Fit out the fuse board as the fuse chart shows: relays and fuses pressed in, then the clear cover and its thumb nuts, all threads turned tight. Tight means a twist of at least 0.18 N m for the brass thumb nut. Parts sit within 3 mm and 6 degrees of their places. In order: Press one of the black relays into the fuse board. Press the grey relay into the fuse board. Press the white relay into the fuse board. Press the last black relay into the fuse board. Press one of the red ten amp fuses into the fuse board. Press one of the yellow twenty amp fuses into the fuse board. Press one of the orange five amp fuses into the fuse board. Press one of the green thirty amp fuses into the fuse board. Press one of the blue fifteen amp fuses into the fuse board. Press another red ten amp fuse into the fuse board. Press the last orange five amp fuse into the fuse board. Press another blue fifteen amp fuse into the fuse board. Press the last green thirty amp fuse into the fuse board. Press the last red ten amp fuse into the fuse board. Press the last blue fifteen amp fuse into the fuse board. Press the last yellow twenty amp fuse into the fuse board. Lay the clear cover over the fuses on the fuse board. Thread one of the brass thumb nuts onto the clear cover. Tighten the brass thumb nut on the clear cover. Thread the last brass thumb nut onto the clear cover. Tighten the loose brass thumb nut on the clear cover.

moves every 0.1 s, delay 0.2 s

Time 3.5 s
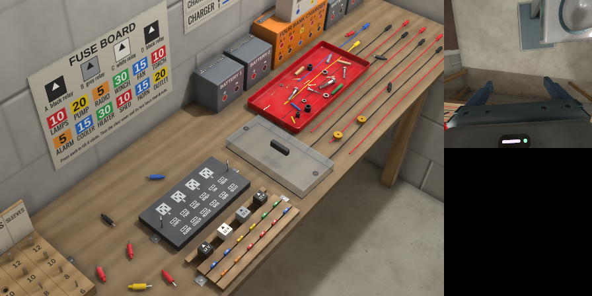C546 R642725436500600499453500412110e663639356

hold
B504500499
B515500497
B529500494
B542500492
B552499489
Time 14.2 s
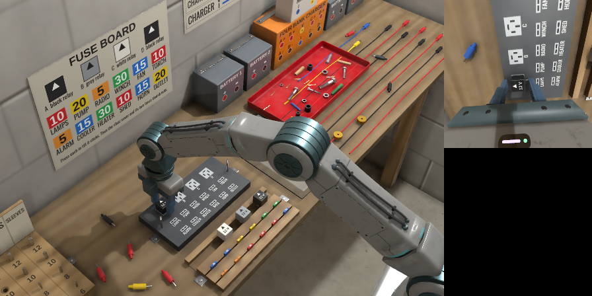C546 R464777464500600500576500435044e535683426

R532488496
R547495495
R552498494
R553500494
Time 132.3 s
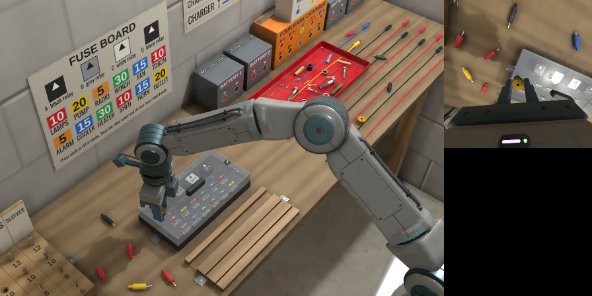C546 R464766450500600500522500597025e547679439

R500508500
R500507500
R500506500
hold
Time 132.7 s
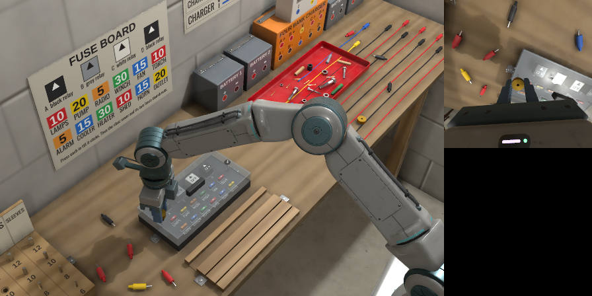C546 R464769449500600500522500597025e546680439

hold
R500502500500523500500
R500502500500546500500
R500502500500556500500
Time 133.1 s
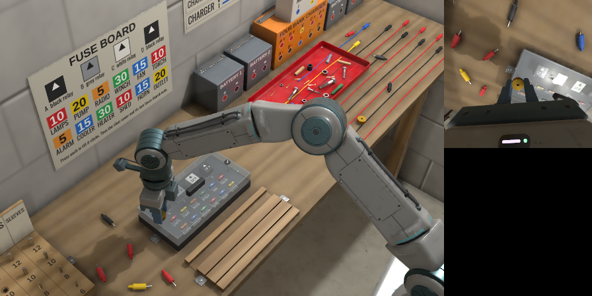C546 R464769449500600500526500597024e546681439

R500502500500557500500
R499502500500557500500
R499502500500557500500
R499502500500557500500
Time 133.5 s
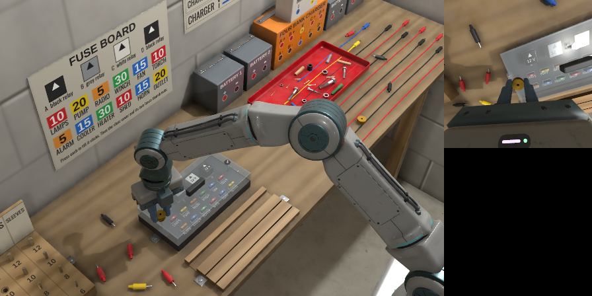C546 R464769449500600500587500549024e544678434

R499502500500557501500
R499502500500557501500
R499502500499558500500
R499501500499558500500
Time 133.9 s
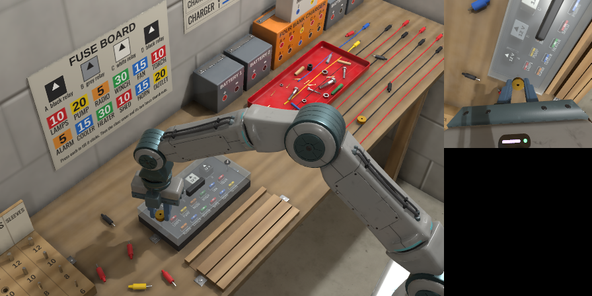C546 R464769449500600500595500468024e542676428

R499501500500557500500
R499501500500557500500
R499501500500557500500
R499501500500557500500
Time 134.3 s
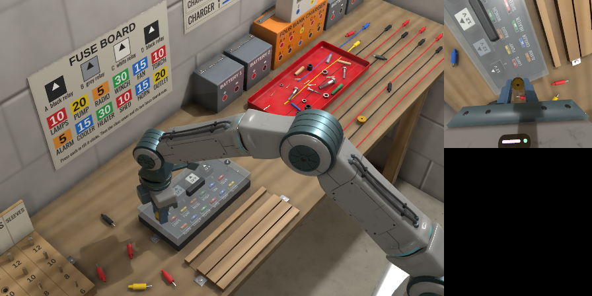C546 R464769449500600500540500408024e540675422

R499501500500557501500
R499501500500557501500
R499501500499557500500
R499501500499557500500
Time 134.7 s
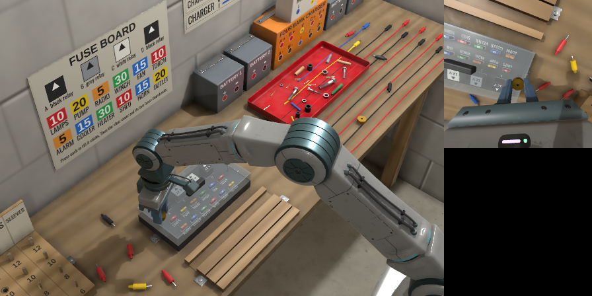C546 R464769449500600501459501409024e537675416

R499501500500557501500
R499501500500557501500
R499501500500557500500
R499501500500557500500
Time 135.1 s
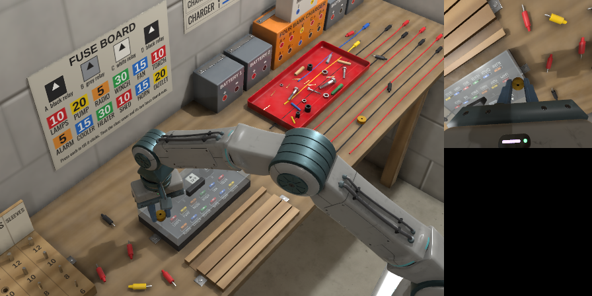C546 R464769449500600500405500469024e534676411

R499501500500557501500
R499501500500557501500
R499501500500556500500
R499501500500556500500
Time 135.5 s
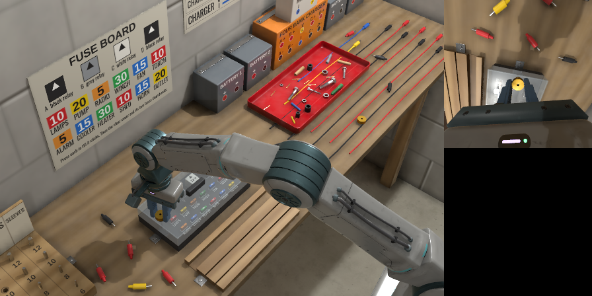C546 R464769450500600500413500549024e532677405

R499501499500557500500e492508484
R499501499500557500500
R500501499500556500500
R500501499500556501500
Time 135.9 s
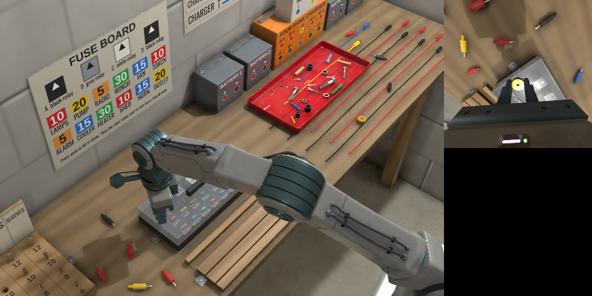C546 R464769450501600500478500598024e529680399

R500501499500554500500
R500501499500538500500
R500501499500521500500e495507493
R500501499499513500500e492511489
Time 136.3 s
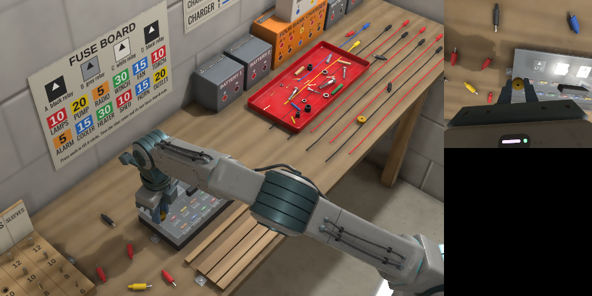C546 R464769450500600500553500585024e526683394

R501502500499512500500e488519483
R501502500500511500500e485527478
R501503500500511500500e482537476
R503504502500512499500e479552476
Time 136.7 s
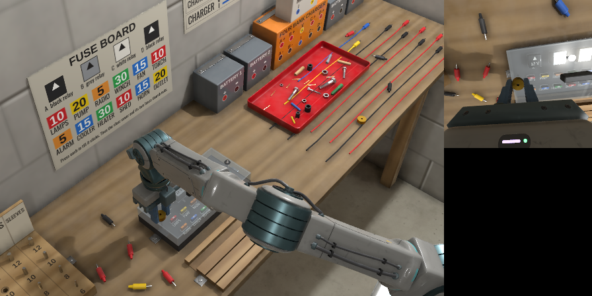C546 R464769450500600500570500571024e523688389

R502503502500512499500e477571479
R502503502500508499500e481579487
R501503499e487573497
R500503498e494546501
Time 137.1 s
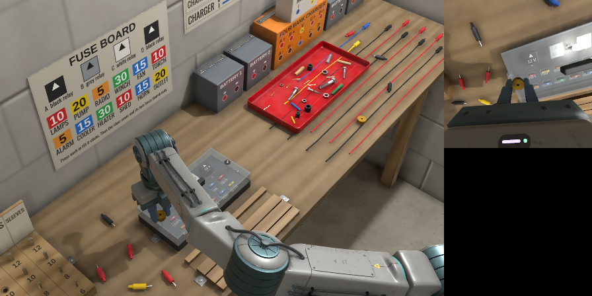C546 R463769450500600499581501558024e515708379

hold
hold
hold
R501503500500500500514
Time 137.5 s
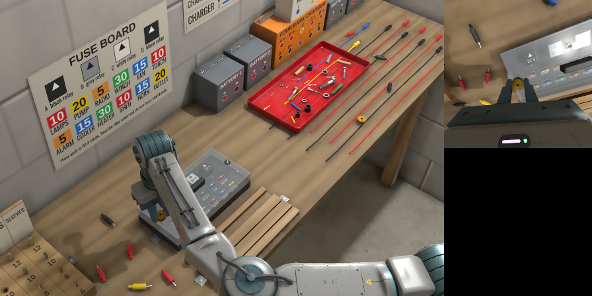C546 R463768450500600500582501557024e512727379

hold
R500503498500499499500e501507497
R501500500e500500500
R501500501500495500500e501493498
R500499501500476501500e501487498
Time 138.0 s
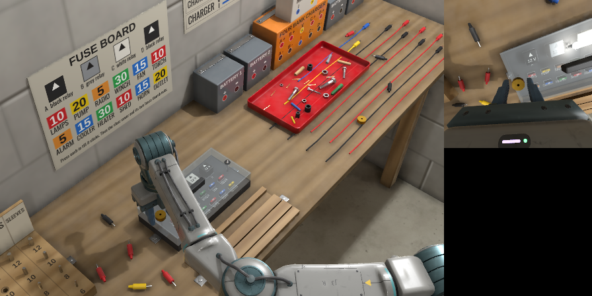C546 R463769449500600500582500557038e512728378

R500500500500457500500
R500499500500448500500
R500500500500447500500e500499500
R500500500500447500500
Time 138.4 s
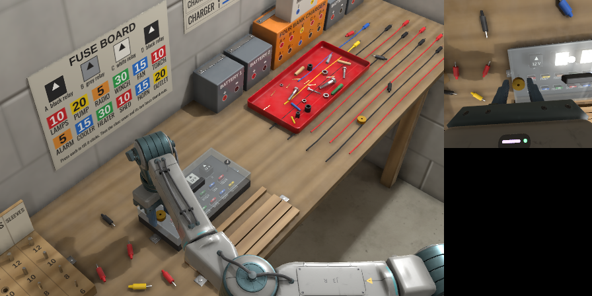C546 R463769449500600500559500581038e512724378

R500500500500447500500e500501500
R501499500500447501500
R501500500500447500500e500498500
R500500500500446500500e500500500
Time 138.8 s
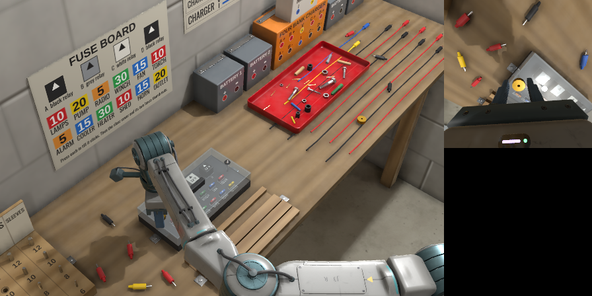C546 R463769449500600500485500599038e512724378

R500500501500446500500
R500500500500447500500e500497500
R500500500500447500500e500499500
R500500500500447500500
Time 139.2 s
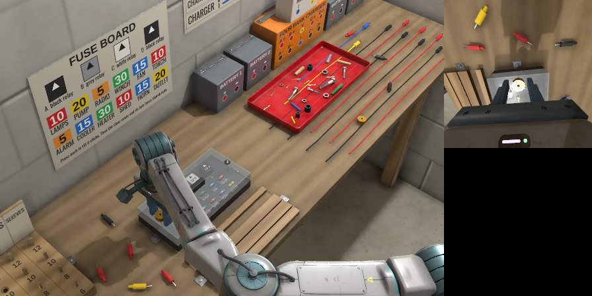C546 R464769449500600500419500559038e512723378

R500500500500447500500e500498500
R500499500500446500500e500501500
R500500500500446500500
R500500500500447500500e500499500
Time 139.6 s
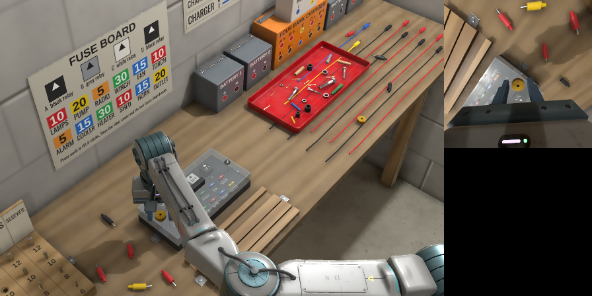C546 R464769449500600500401500485038e512722377

R501500500500447500500
R500500500500447500500e500497501
R500499500500447500500
R500500500500447500500e500497501
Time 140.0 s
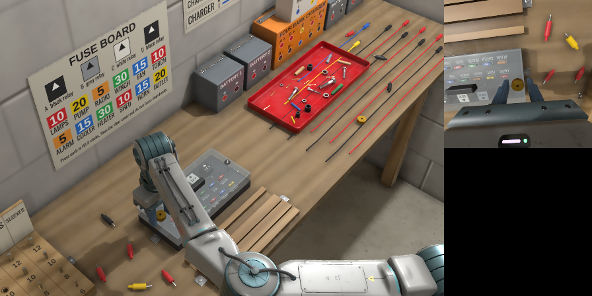C546 R464769449500600500441500419038e512721377

R500500500500446500500e500500500
R500500500500446500500
R500500500500447500500e500497501
R500500500500447500500
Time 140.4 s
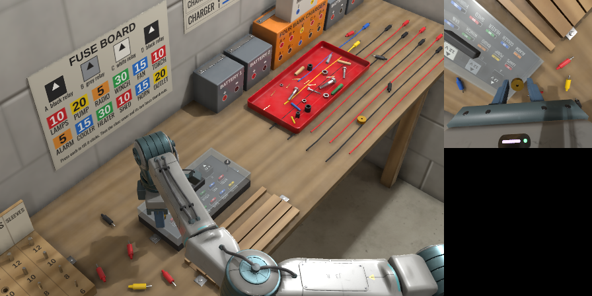C546 R463769449500600500516500401038e513720377

R500500500500447500500e501497499
R500499500500447501500e500498500
R501500500500452500500
R500500500500470500500
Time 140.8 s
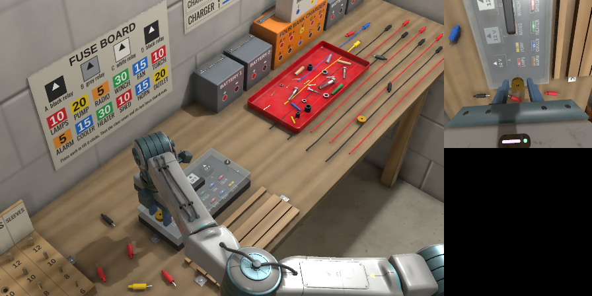C546 R463769449500600500581500441038e513718378

hold
hold
R500500500500500500462
hold
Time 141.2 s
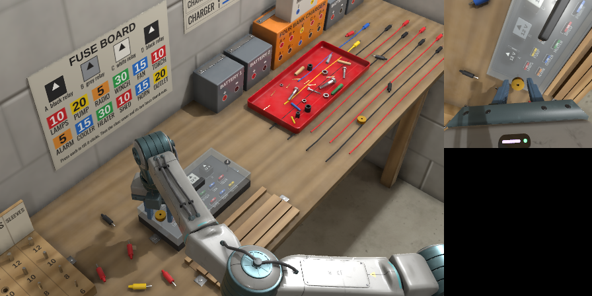C546 R463769449500600500599500483038e513717378

hold
hold
hold
R500500500500515500500e500503499
R501500500500537500500e499506499
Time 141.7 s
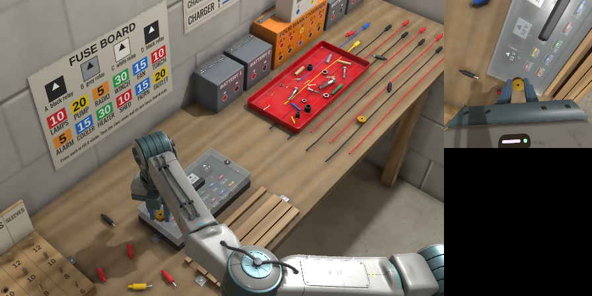C546 R463769449500600500599500483024e513717378

R501500500500552500500
R501500500500556500500e499504500
R501500500500557499500
R501500500500557499500e499506501
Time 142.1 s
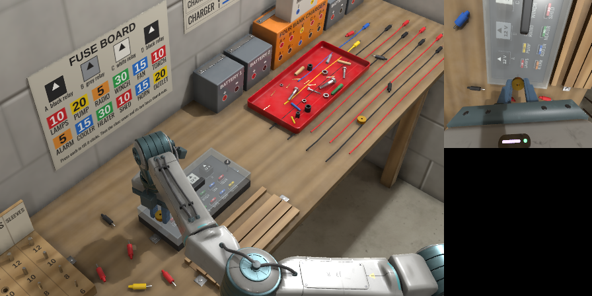C546 R463769449500600500581500442024e513719377

R502500500500557499500
R502500500500557499500e499504501
R502500499500557499500
R502500499500557499500e499503501
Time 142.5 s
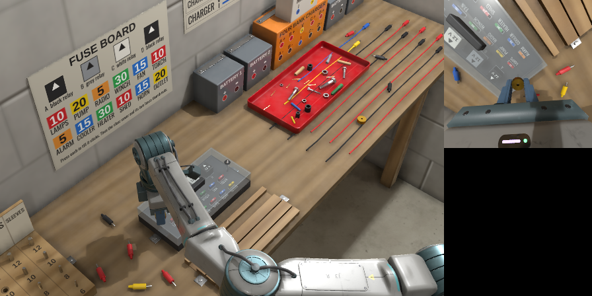C546 R463769450499600500512500401024e513720377

R502500499500556499500e499504501
R502500499499556499500e500506500
R502500498499557499500
R501500498499557499500e500501501
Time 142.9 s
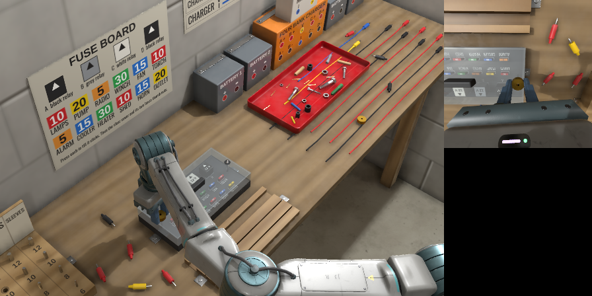C546 R463769450500600501435500424024e512721378

R501500498499557500500
R501500498499557500500e500504499
R501500498499556500500
R500500498499556500500e500504500
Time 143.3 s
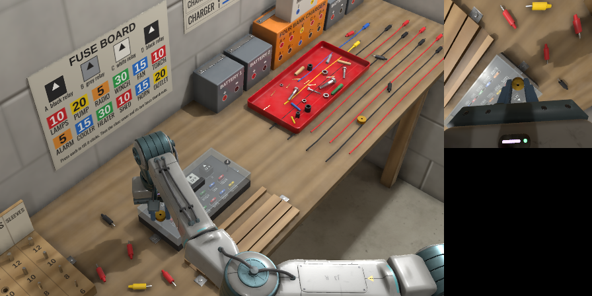C546 R463769450500600501400500498024e512722378

R500501498499557500500
R500501498499557500500e500501500
R500501498499557500500
R499501498499557500500e500503500
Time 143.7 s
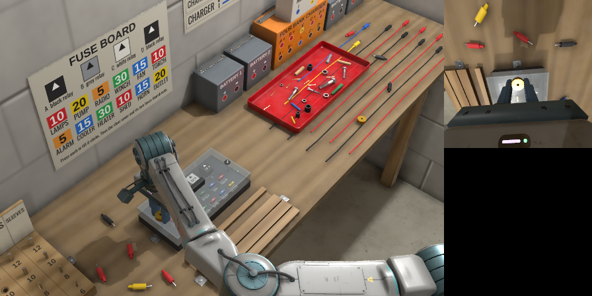C546 R464769450500600501431500572024e512724378

R499501499499556500500
R499501499500556500500e500502500
R499501499500557500500
R499501499500557500500e500503499
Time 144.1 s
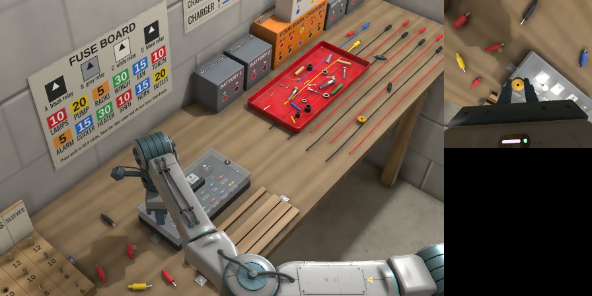C546 R464769450500600500507500600024e512724378

R499501499500542500500
R499501500500520500500
hold
hold
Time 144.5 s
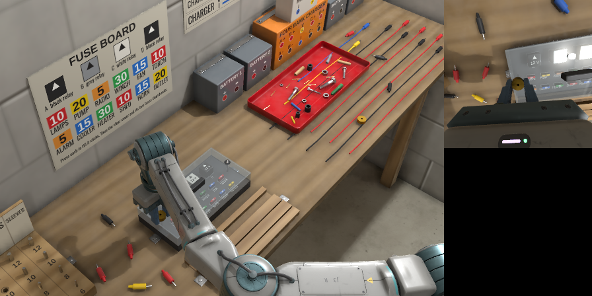C546 R464769449500600500574500568024e512724378

R499501500500499500514
hold
hold
R501499500500486500500
